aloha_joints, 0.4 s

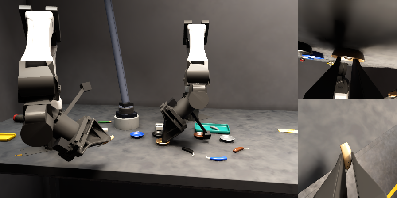R joints -16 8 124 58 42 36, 307 -219 88, 10 74 -66, 80 34 50, 13. L joints 39 14 120 39 41 -81, 247 19 17, -41 -63 -65, 84 -55 0, 19. Camera 907 -462 321, -83 52 -20, 53 85 0
[0.685, 0.248, 2.087, 0.685, 0.718, -1.410, 0.25, -0.271, 0.135, 2.162, 1.005, 0.734, 0.628, 0.17]

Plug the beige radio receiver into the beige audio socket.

[0.686, 0.248, 2.087, 0.685, 0.718, -1.409, 0.10, -0.271, 0.135, 2.162, 1.005, 0.734, 0.628, 0.13]
